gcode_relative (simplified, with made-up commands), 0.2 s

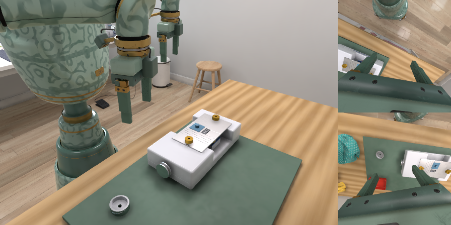R 450 -336 259, 0 0 -100, 4 100 0, 93. L 406 77 252, 0 1 -100, 15 99 1, 93. Base. Camera 644 -758 513, -24 83 -51, 96 28 0

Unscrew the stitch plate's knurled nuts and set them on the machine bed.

T1 G91 G1 X-3.8 Y31.8 Z-11.0 A0.0 B0.0 C-7.3 S68.3
T2 G91 G1 X7.0 Y-2.5 Z-4.1 A-0.3 B-0.1 C-21.0 S68.3
